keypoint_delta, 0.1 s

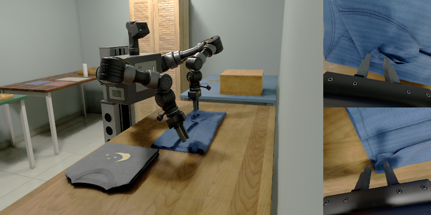R 91 465 1173, 41 90 -17, 39 0 92, 32. L 203 464 1665, 5 100 -2, -39 0 -92, 32. Base. Camera 527, -1 26 97, 100 4 0

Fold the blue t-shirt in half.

R496478499482508508482508508 L501480495496501502496501502 B500500500
